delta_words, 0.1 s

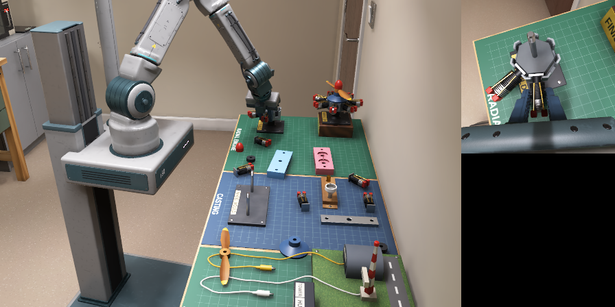R 119 660 1534, 17 88 45, 93 0 -36, 25. Base. Camera 1530, -1 47 89, 100 1 0

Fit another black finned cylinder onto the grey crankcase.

R down 1 open 18 B500500500
